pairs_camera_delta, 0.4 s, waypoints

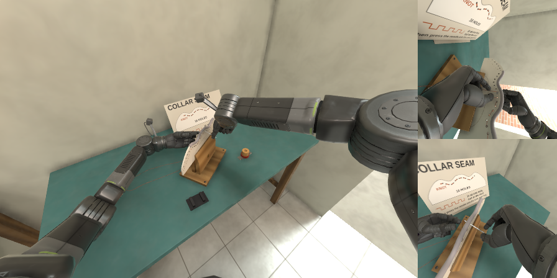R 26 -20 627, -33 64 70, 44 -55 71, 3, tips 15 33 125, 16 58 126, 7 44 74, -10 40 65, -21 40 59. L -58 -25 660, 90 -14 -42, -41 12 -91, 0, tips 15 -36 125, 16 -58 126, 6 -44 74, -9 -40 66, -22 -39 60. Base. Head 14 35. Camera 579, -2 -76 -65

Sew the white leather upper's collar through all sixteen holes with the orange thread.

R: position x=-13 y=-6 z=+3 rotation rx=-1.6 ry=+2.4 rz=-3.2 grip=-2 thumb thumb_x=+0 thumb_y=+2 thumb_z=+0 index index_x=+0 index_y=+1 index_z=+0 little little_x=+0 little_y=-1 little_z=+0 | L: position x=+0 y=+0 z=+0 grip=+1 thumb thumb_x=+0 thumb_y=+1 thumb_z=+0 index index_x=+0 index_y=+0 index_z=+0 middle middle_x=-1 middle_y=+0 middle_z=+0 ring ring_x=+0 ring_y=+0 ring_z=+0 little little_x=+0 little_y=+0 little_z=+0 | base forward=+0 left=+0 turn_left=+0.0
